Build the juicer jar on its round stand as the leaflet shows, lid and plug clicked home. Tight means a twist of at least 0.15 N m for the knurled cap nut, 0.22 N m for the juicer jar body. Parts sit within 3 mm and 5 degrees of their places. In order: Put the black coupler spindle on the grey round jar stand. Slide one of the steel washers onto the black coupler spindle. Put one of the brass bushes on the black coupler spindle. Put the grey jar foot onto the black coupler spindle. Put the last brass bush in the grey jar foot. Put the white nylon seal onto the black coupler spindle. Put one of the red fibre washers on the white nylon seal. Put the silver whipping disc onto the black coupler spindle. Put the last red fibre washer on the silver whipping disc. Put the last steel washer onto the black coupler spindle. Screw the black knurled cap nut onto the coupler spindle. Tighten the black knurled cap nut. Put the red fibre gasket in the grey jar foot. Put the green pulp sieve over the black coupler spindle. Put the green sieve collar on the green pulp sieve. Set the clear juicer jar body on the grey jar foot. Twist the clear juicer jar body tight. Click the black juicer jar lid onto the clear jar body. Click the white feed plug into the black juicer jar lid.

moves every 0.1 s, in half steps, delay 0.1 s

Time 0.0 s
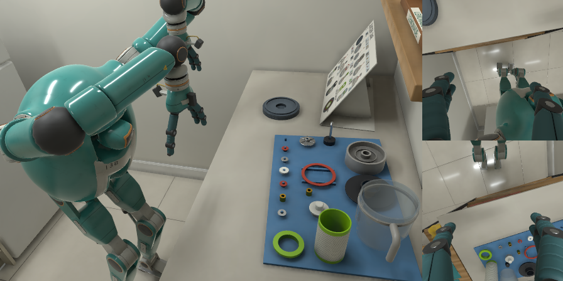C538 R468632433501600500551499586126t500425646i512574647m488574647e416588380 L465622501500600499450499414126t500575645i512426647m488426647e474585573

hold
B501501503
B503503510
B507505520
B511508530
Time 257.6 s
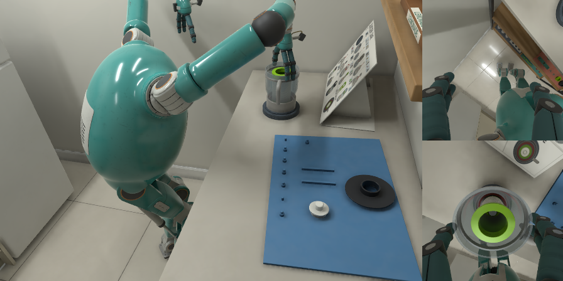C538 R553646545500600500524500403126t500428645i512570646m488571646e529581474 L463622600501600500539499408126t500575645i512426647m488426647e411585650

Rt500490496i500509497m500509497
Rt500493497
Rt500497498
Ri500501499
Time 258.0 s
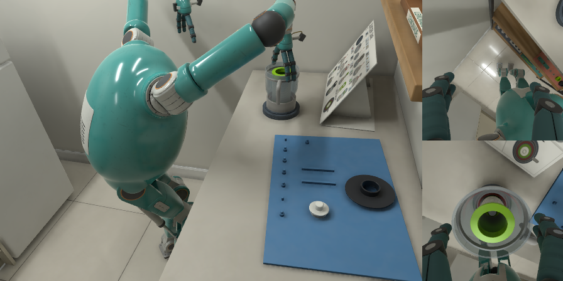C538 R553646545500600500524500403126t500419642i512579644m488579644e529581474 L463622600501600500539499408126t500575645i512426647m488426647e411585650

hold
hold
R500484500t500511504i500491503m500492503
R501462497500498500500t500513504i500488503m500487503
R507438485502490499500t500510503m500489503e487478487
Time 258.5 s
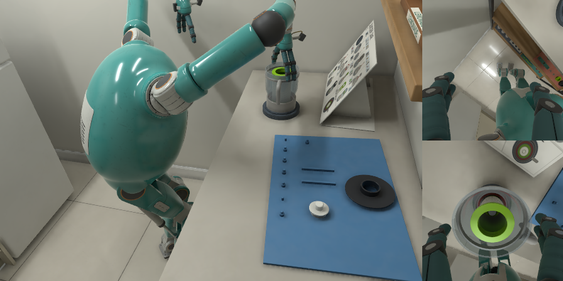C538 R553645545500600500524500403126t500421642i512578644m488579644e529581474 L463622600501600500539499408126t500575645i512426647m488426647e411585650

R514426466500482500500t500503501i500489501m500489501e485476474
R520436436500474500500i500486501m500487501e490484453
R529458414500470500500t500502500i500487500m500488500e494496432
R535480399500468500500t500510500i500488500m500488500e497508423
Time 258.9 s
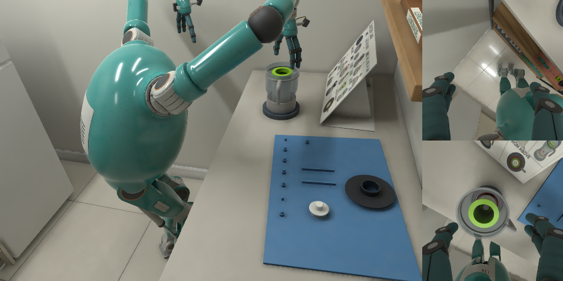C538 R556631537500600500536500407115t500430645i512562647m488562647e527577468 L463622600501600500539499408126t500575645i512426647m488426647e411585650

R534496397498470501500t500511500i500488500m500488500e496516421
R534508397498470501500t500511500i500487500m500488500e495522424
R534516397500468500500t500509500i500495500m500489500e492524427
R534526397501468502500t500509500i500495500m500495500e490528429
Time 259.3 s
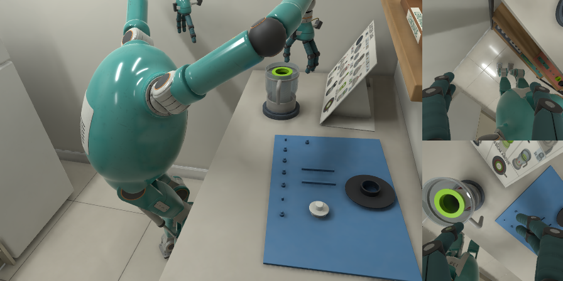C538 R564629512500600500559500419085t500443646i512545646m488546647e525581446 L463622600501600500539499408126t500575645i512426647m488426647e411585650

R535526399500470500500t500509500i500496500m500496500e488528434
R533530400498470501500t500510500m500498500e485528439
R533534400498468501500t500502500i500497500m500497500e485528446
R534534402500468500500t500511499i500489499m500489499
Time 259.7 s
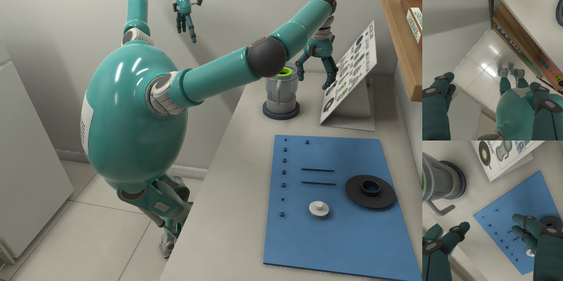C538 R571635492500600500574500433071t500453646i512541646m488541647e523586436 L463622600501600500539499408126t500575645i512426647m488426647e411585650

R532538402500470500500t500503500i500499500m500500499
R534540402500470500500t500502500i500501500m500501500
R534542402500468500500t500499500i500505500m500505500
R532544404500468500500i500503500m500503501
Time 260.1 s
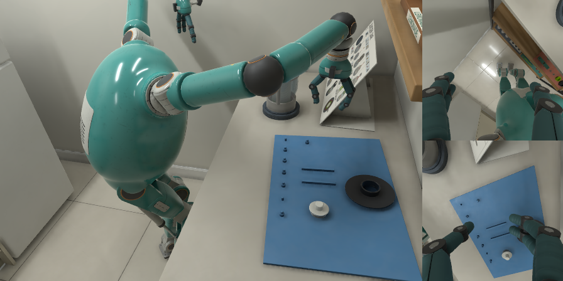C538 R579644468500600501589501455063t500458646i512538646m488538646e519594423 L463622600501600500539499408126t500575645i512426647m488426647e411585650

R531544407499468498500t500501500
R531548407499468498500m500501500e492514482
R531550407500468500500
R530550409500470500500
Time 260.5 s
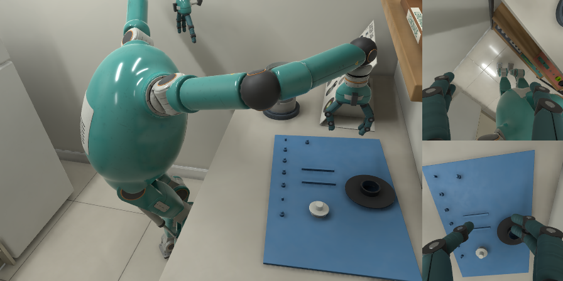C538 R586653450500600501597500475065t500458646i512540646m488541647e517597420 L463622600501600500539499408126t500575645i512426647m488426647e411585650

R530556409497470499500
R529558414499468498500
R528560421500470500500
R520556442500482500500
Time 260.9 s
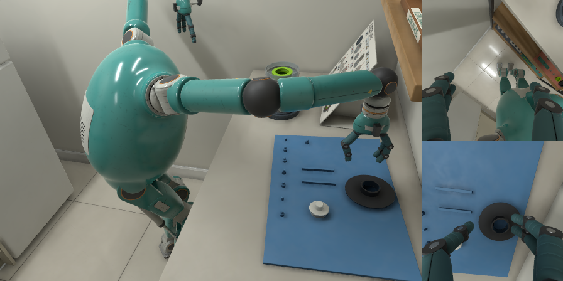C538 R593667428500600501600500501064t500459646i512540646m488540646e520604420 L463622600501600500539499408126t500575645i512426647m488426647e411584650

R512548466
R505532484
R501518496
hold
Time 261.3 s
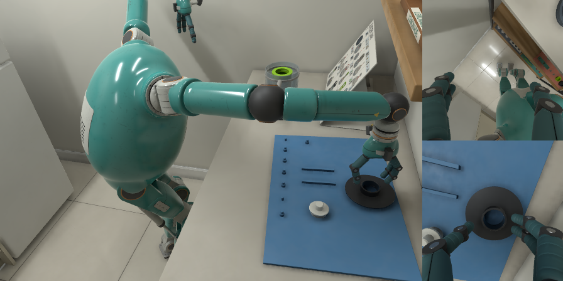C538 R596675421499600501600501506064t500459646i512540646m488540646e522607421 L463622600501600500539499408126t500575645i512426647m488426647e411584650

R500502500
R500502500
hold
hold
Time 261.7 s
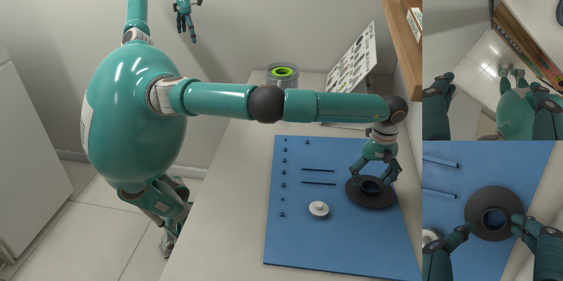C538 R596676421500600501600500506064t500459646i512540646m488540646e522608421 L463622600501600500539499408126t500575645i512426647m488426647e411584650

hold
R503512501
R503524501
R500528500e504504505
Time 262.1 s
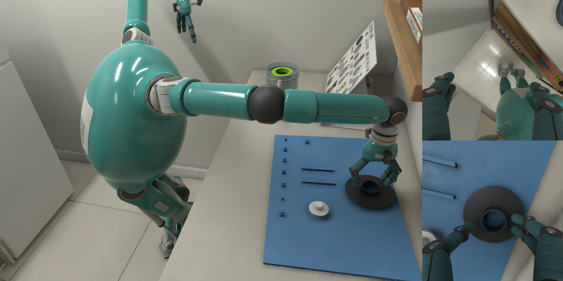C538 R596678421500600500600500506064t500459646i512540646m488540646e522608421 L463622600501600500539499408126t500575645i512426647m488426647e411584650

R500522500
R500510500
R500502500
hold
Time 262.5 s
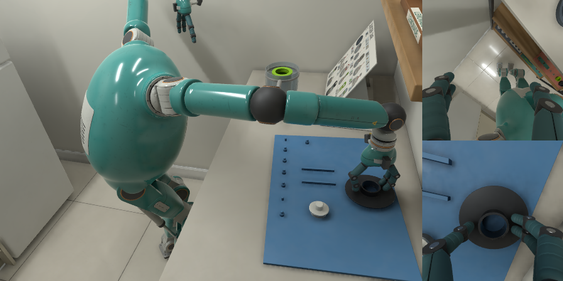C538 R596682421500600501600500506064t500459646i512540646m488540646e523609421 L463622600501600500539499408126t500575645i512426647m488426647e411585650

hold
Rt500504500i500496500m500496500
Rt500505500i500495500m500495500
Rt500505500i500495500m500495500
Rt500505500i500495500m500495500
Rt500505500i500495500m500495500
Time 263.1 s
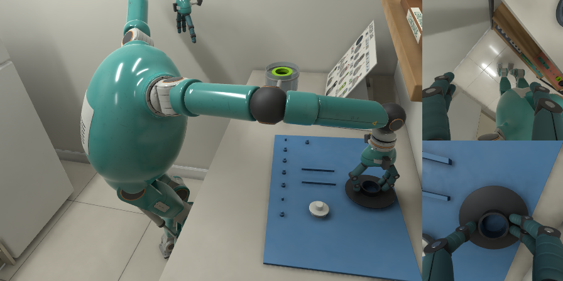C538 R596682421500600501600500506056t500463646i512536646m488536646e523609422 L463622600501600500539499408126t500575645i512426647m488426647e411585650

Rt500505500i500495500m500495500
Rt500505500i500495500m500495500
Rt500501500i500500501m500499500
Rt500512497i500492498m500491498
Rt500524492i500482495m500482495
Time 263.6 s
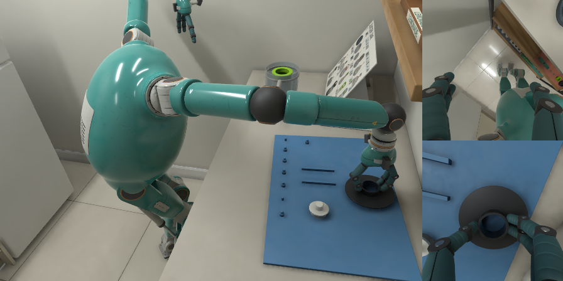C538 R596682421500600501600500506048t500468646i512532647m488533647e523609422 L463622600501600500539499408126t500575645i512426647m488426647e411585650

Rt500533487i500475492m500474492
Rm500475493
Ri500474492m500474492
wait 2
R500484500
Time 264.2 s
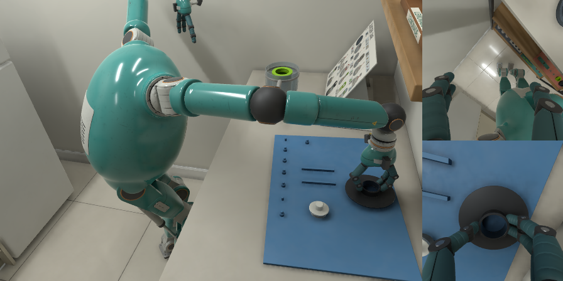C538 R596682421500600501600500506043t500470645i512530646m488531646e523609422 L463622600501600500539499408126t500575645i512426647m488426647e411585650

R499464504
R495444521500494500500
R486430539500486500500
R479428560500482500500
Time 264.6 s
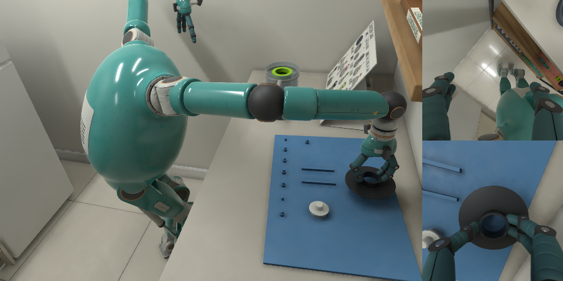C538 R594671425500600500599500511043t500470645i512530646m488531646e520605420 L463622600501600500539499408126t500575645i512426647m488426647e411585650

R474432577500480500500
R471440586500480500500e489472498
R469446589500480500500e495474504
R470452591501478502500e499480509
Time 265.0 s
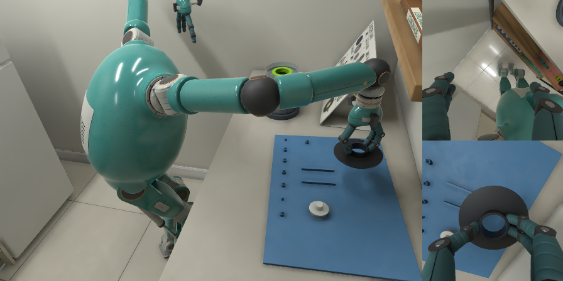C538 R589658441501600500597499524043t500470645i512530646m488531646e517600418 L463622600501600500539499408126t500575645i512426647m488426647e411585650

R469456593501478502500e505482515
R469458593501478502500
R469460593501478502500
R468460596500480500500
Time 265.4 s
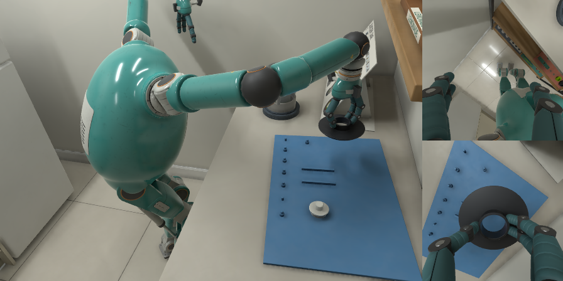C538 R582649461500600500592500540043t500470645i512530646m488531646e518596421 L463622600501600500539499408126t500575645i512426647m488426647e411585650

R466462597500480500500
R468464596501478502500
R468468598501478502500e518474545
R468470598503480501500e517472549
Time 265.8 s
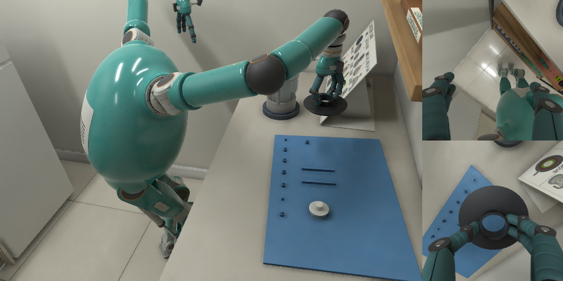C538 R574641482500600499584500555043t500470645i512530646m488531646e521592428 L463622600501600500539499408126t500575645i512426647m488426647e411585650

R466468598502480499500
R466472597500478500500
R466472598500478500500
R467474600501480502500e515478569
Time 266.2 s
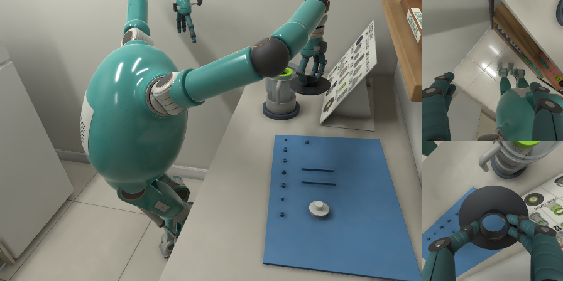C538 R567634504500600500574500568043t500470645i512530646m488531646e525587440 L463622600501600500539499408126t500575645i512426647m488426647e411585650

R467476600500478500500e510476573
R467480600502478499500e509480575
R465484601502480499500e508486578
R465486601502480499500e505488581
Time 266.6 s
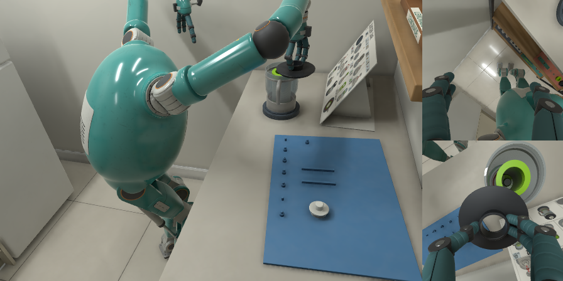C538 R559630526500600500562500579043t500470645i512530646m488531646e528582456 L463622600501600500539499408126t500575645i512426647m488426647e411585650

R467498594500482500500e504496579
R477516569e504504556
R488530538500496500500e505510528
R496528514e504510505
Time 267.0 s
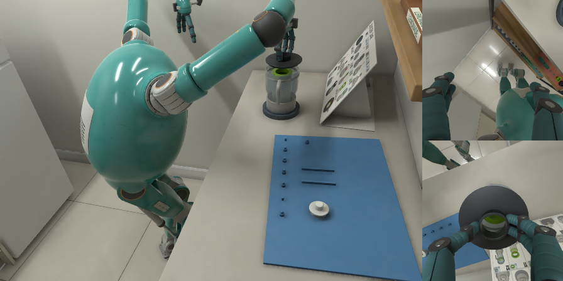C538 R553631544500600500554500584043t500470645i512530646m488531646e529581472 L463622601501600500539499408126t500575645i512426647m488426647e411584650

R499516503e502504499
R500506500
R500504500
hold
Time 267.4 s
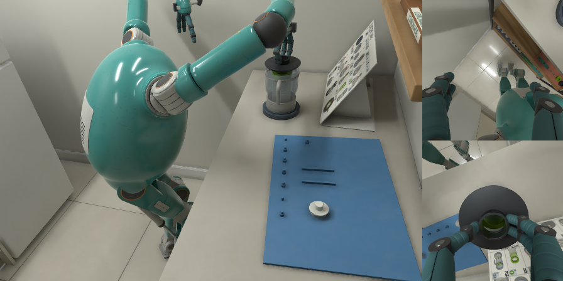C538 R552634545500600500553500585043t500470645i512530646m488531646e530583474 L463622600501600500539499408126t500575645i512426647m488426647e411584650

hold
hold
hold
R498504501497500492500
R498508501493500486500
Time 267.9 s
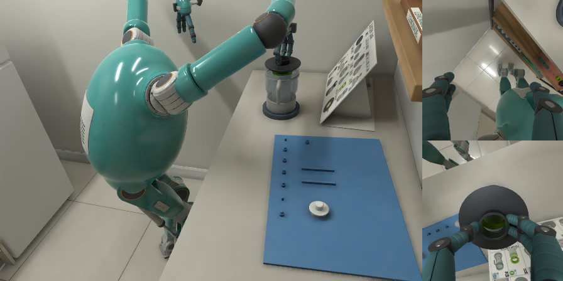C538 R553634545501600499553500585043t500470645i512530646m488531646e530583474 L463622600501600500539499408126t500575645i512426647m488426647e411584650

R496510501494500487500
R498510501
R502508499
R500506500
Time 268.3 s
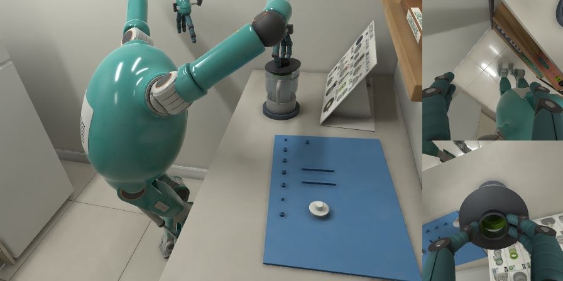C538 R552637545508600496553499585043t500470645i512530646m488531646e530582474 L463622600501600500539499408126t500575645i512426647m488426647e411584650

R496504501
R494504502
R495502504
R495502504501500502500
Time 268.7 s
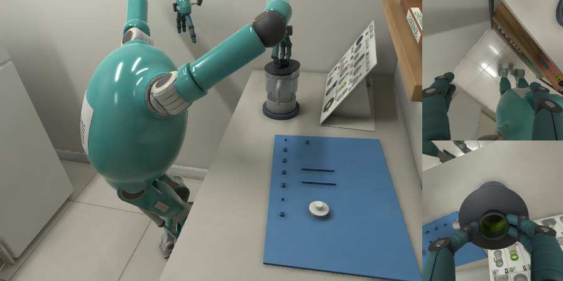C538 R552638545508600496553499585043t500470645i512530646m488531646e530582475 L463622600501600500539499408126t500575645i512426647m488426647e411584650

R498502501502500506500
R503502497505500509500
R505500496507500508500
R505500496507500508500
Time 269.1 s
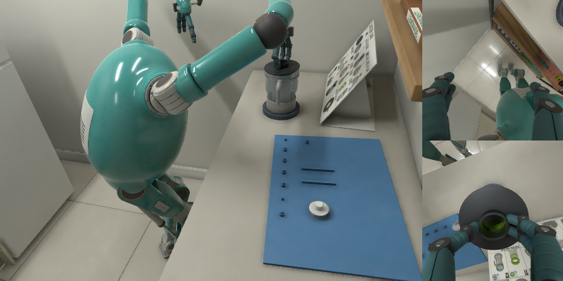C538 R552638545503600498553500585043t500470645i512530646m488531646e530583474 L463622600501600500539499408126t500575645i512426647m488426647e411584650

hold
R502500499501500502500
hold
hold
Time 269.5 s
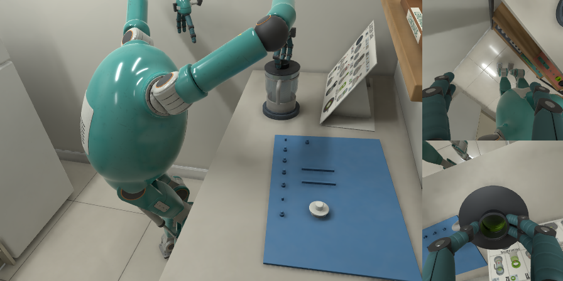C538 R552638545500600501553499585043t500470645i512530646m488531646e531584472 L463622600501600500539499408126t500575645i512426647m488426647e411584650

R500508500
R500516500
R502520499
R502524499
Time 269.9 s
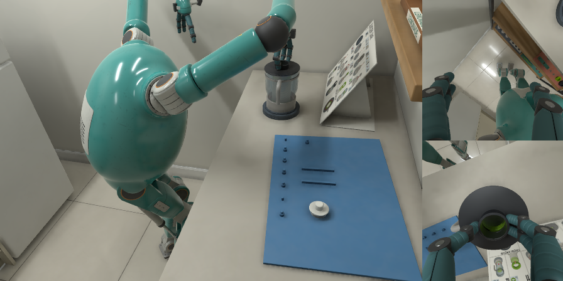C538 R552639545501600501553499585043t500470645i512530646m488531646e531585472 L463622600501600500539499408126t500575645i512426647m488426647e411584650

R502526499
hold
hold
R499514498
R499506498
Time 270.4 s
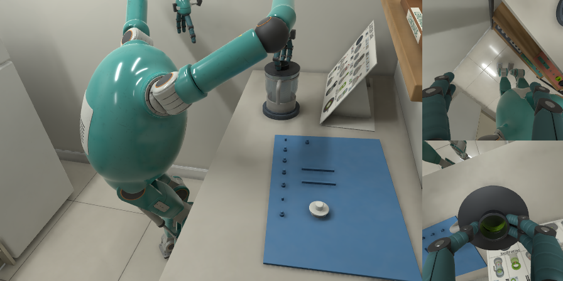C538 R552640545501600502553498585043t500470645i512530646m488531646e532585472 L463622600501600500539499408126t500575645i512426647m488426647e411584650

R500498500
R500494500e495492504
R500494500
hold
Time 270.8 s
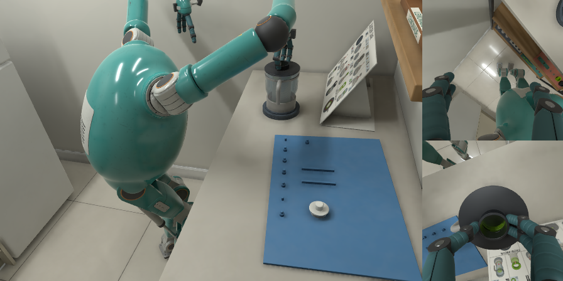C538 R552639545500600501553499585043t500470645i512530646m488531646e531585473 L463622600501600500539499408126t500575645i512426647m488426647e411585650

hold
hold
R499500498t500524491i500481495m500481495
R500502500t500509498i500493499m500493499
R500502500t500499500i500501500m500501500
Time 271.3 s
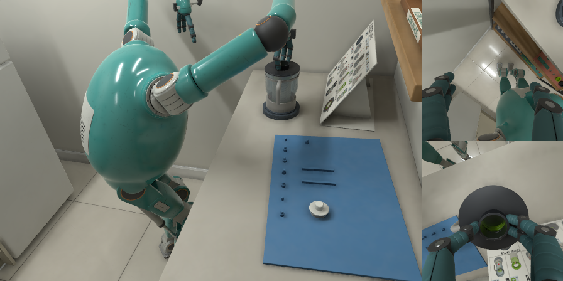C538 R552639545500600501553499585045t500469645i512531646m488532646e531584472 L463622600501600500539499408126t500575645i512426647m488426647e411585650

Rt500498500i500502500m500502500
Rt500497500i500503500m500503500
Rt500497500i500504500m500504500
Rt500487500i500512500m500512500
Rt500489500i500510500m500509500
hold
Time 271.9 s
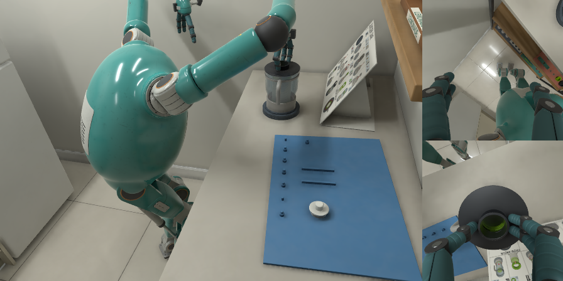C538 R552639545500600501553499585063t500460645i512540647m488541646e531585472 L463622600501600500539499408126t500575645i512426647m488426647e411585650

Rt500497500m500502500
R500494500t500508500i500492500m500493500
R499480498t500513500i500488500m500488500
R499470485t500512500i500488500m500488500
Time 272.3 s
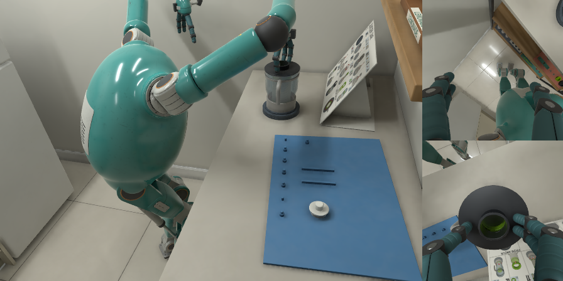C538 R552639545500600501553499585068t500457645i512542646m488542646e531584472 L463622600501600500539499408126t500575645i512426647m488426647e411585650

R502472451t500512500i500488500m500488500
R501484417t500502500i500498500m500499500
R501500398t500506499i500495499m500496499e489500407
R501510394t500507499i500494499m500495499e484504404
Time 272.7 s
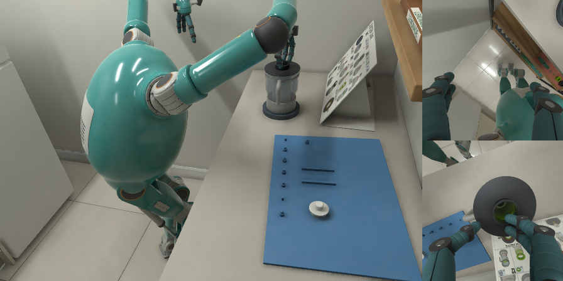C538 R552634535501600501553499585041t500471645i512529647m488529646e530583463 L463622601501600499539499408126t500575645i512426647m488426647e411585650

R503514393t500504500i500496500m500496500e479512403
R503520393499498503500t500501501i500497501m500497501e476520407
R501522394t500506499i500496500m500496500
R502520396t500500501i500499500m500499500
